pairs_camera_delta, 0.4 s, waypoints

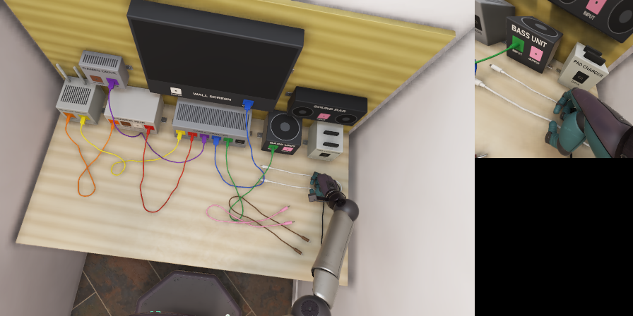R 284 115 1209, -31 27 91, 16 -93 33, 7, tips 17 31 106, 18 63 108, 6 44 74, -10 40 66, -21 39 60. Base. Camera 1158, 11 -31 -94

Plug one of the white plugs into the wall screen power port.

position x=-5 y=+4 z=+15 grip=+1 thumb thumb_x=+0 thumb_y=+0 thumb_z=+0 index index_x=+0 index_y=+0 index_z=+0 middle middle_x=+0 middle_y=+0 middle_z=+0 ring ring_x=+0 ring_y=+0 ring_z=+0 little little_x=+0 little_y=+0 little_z=+0 | base forward=+0 left=+0 turn_left=+0.0
